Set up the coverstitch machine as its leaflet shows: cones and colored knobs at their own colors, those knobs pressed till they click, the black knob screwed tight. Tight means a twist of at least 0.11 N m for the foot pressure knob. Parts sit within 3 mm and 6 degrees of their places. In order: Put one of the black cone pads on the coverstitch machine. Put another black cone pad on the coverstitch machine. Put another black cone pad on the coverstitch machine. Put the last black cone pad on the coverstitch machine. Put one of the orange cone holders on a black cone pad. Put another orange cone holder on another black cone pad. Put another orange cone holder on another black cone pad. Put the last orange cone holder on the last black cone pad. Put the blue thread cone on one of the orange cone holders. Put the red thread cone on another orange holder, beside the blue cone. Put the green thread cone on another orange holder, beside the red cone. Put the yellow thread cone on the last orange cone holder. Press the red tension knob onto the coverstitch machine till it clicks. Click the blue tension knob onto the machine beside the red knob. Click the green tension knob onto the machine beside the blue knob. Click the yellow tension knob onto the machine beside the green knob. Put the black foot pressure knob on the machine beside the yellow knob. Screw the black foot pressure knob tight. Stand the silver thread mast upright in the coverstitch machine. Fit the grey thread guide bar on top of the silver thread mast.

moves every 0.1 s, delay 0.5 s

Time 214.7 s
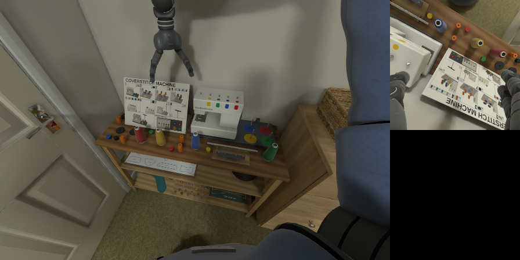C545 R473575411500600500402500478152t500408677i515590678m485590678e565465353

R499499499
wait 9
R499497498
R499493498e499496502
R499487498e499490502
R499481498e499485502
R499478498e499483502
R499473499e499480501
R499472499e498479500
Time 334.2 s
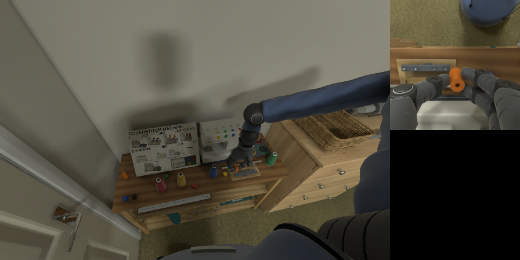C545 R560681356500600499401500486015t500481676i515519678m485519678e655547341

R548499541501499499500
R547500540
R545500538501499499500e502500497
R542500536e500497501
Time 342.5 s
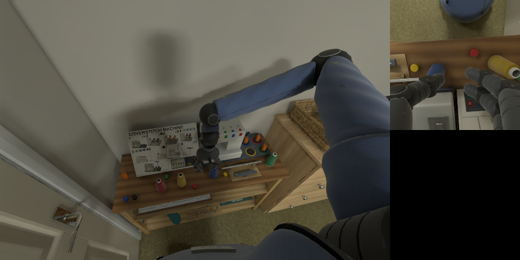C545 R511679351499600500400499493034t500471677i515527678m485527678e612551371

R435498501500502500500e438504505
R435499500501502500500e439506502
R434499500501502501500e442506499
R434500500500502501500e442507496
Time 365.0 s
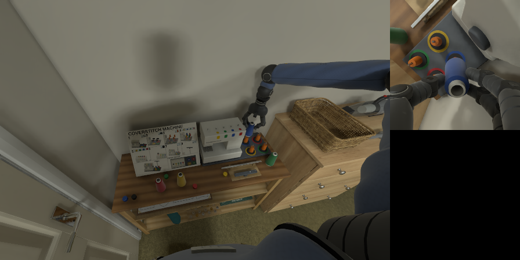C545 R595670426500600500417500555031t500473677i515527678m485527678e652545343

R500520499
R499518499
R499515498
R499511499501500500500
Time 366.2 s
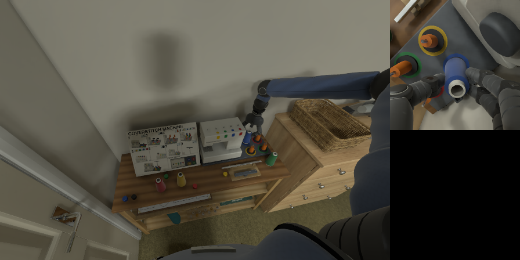C545 R595690425500600501417499555031t500473677i515527678m485527678e650553345

Rt500498500i500502500m500502500
Rt500497500i500503500m500503500
Rt500496500i500504500m500504500
Rt500491500i500508500m500508500
Rt500493500i500506500m500506500
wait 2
R499496499
R499487499
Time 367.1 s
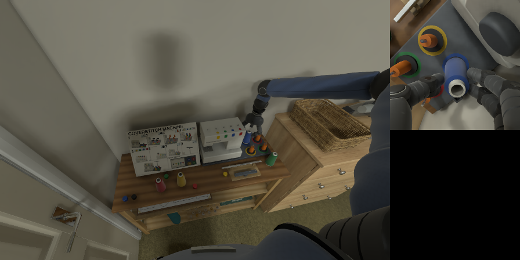C545 R595690426500600501417499555041t500468677i515532678m485532678e650553345

R500476498
R502466492e508486492
R505460484
R512462470500498499500
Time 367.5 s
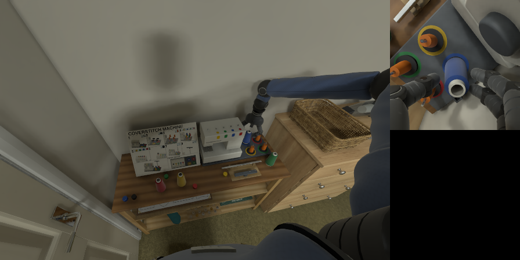C545 R595690426500600501417499555052t500462677i515537678m485537678e650553345

R519469455499496499500
R521473446499495500500
R517475443499495500500e533498455
R502480441499494500500e526498462
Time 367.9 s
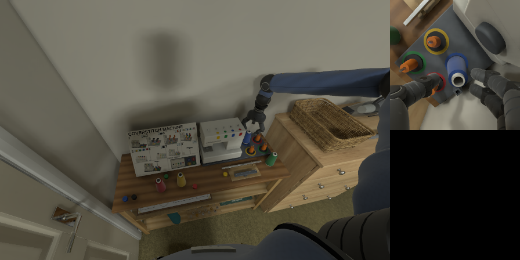C545 R596680424500600502417499555052t500462677i515537678m485537678e652550343

R485485441498493500500
R467492447498493500500
R454500454498493499500
R445504462499492500500e486499521
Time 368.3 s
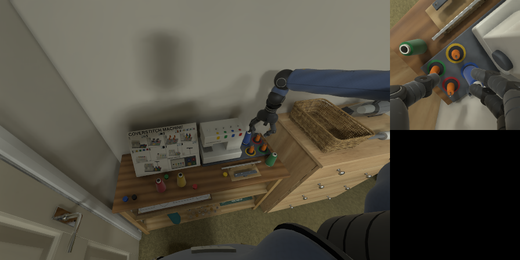C545 R604666402500600502413499549052t500462677i515537678m485537678e669545322

R442507467499492500500e480496530
R441508468498492500500e475499536
R440508469499491501500e471498538
R440508469499491501500
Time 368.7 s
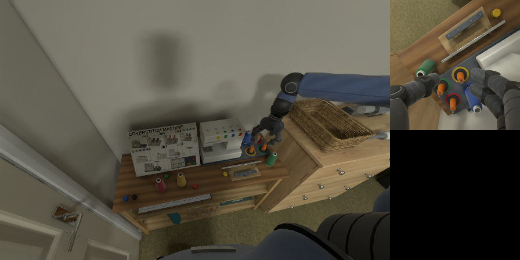C545 R592663381500600502409499540052t500462677i515537678m485537678e673546317

R440507470499491501500
R440508470499491501500e457503543
R440508473499491501500
R439508475499491500500
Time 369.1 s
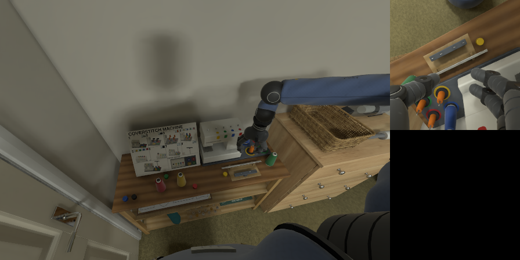C545 R571665369501600501405500531052t500462677i515537678m485537678e665544328

R438508477500492500500e440508543
R437509480500492501500e436509539
R437508483500491501500e436510534
R437508486499492501500e433509530
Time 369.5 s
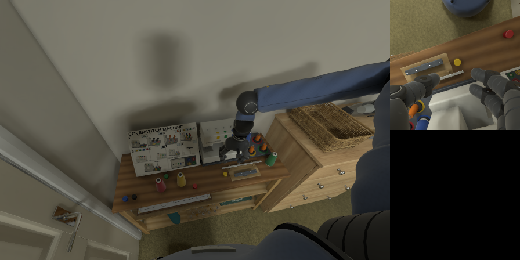C545 R543670356500600501401500516052t500462677i515537678m485537678e641545353

R436508488499492501500
R435508491500492501500
R436510491500493501500e434512517
R436509492500493501500
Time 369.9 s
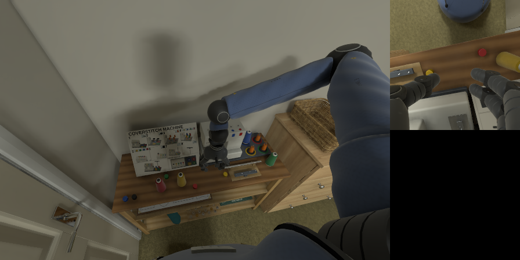C545 R517673347501600501400501504052t500462677i515537678m485537678e612547371

R437509492500494500500
R440508493501495500500
R444507494501495501500e448508502
R452506494500496501500
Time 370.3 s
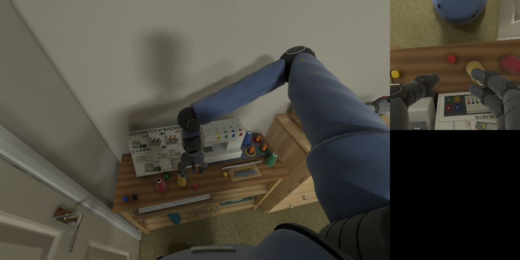C545 R490678344500600500400500492052t500462677i515537678m485537678e580552381

R460505494500497501500
R469504496
R478502497501499501500
R488500498
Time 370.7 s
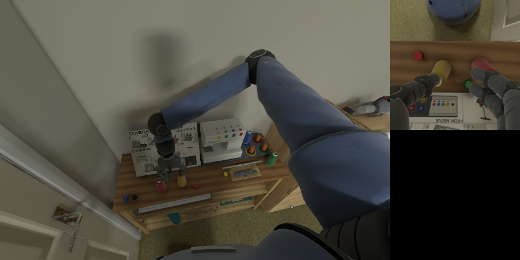C545 R468682342501600500401501485052t500462677i515537678m485537678e559555383

hold
R499499499
hold
hold
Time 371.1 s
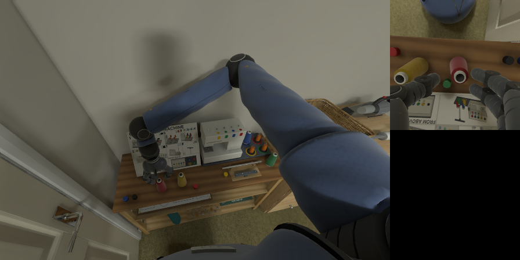C545 R452684340501600500402501481052t500462677i515537678m485537678e542559383

hold
hold
R500500499
hold
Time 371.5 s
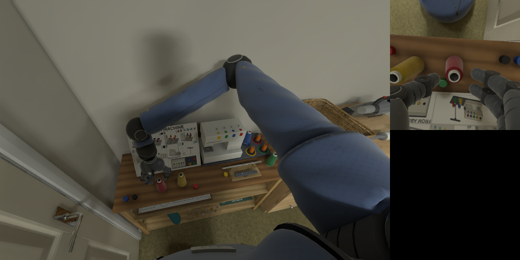C545 R450685340500600500402500481052t500462677i515537678m485537678e539559383

hold
R499499499
hold
R500504500
R501512501
R501519501e502511500
R501522500
R500520500500499500500
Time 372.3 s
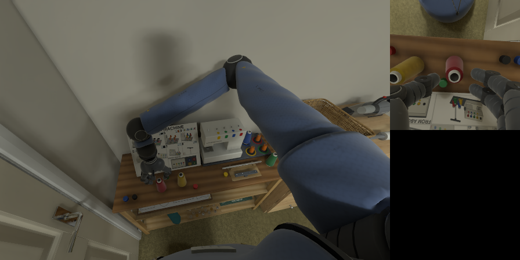C545 R450685340500600500402500481052t500462677i515537678m485537678e539560383

R500516499
R500511498
R500505498
R499500499
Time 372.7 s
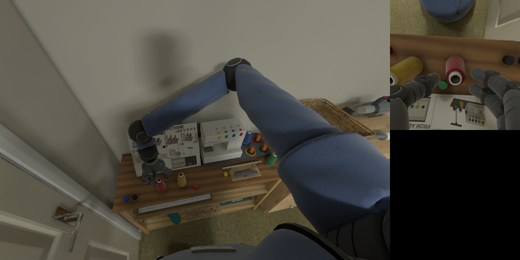C545 R451689341500600500402500481052t500462677i515537678m485537678e539562382

hold
hold
Rt500505500i500495500m500495500
hold
